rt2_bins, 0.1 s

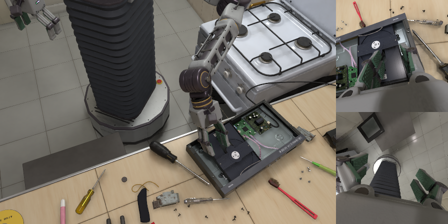R 506 43 274, 0 0 -100, 0 -100 0, 112. L 574 704 71, 33 50 -80, 83 -56 0, 50. Camera 1060 725 891, -54 -21 -81, -38 92 1

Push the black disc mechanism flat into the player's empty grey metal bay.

0 128 128 128 128 128 128 0 128 127 124 133 124 128 165
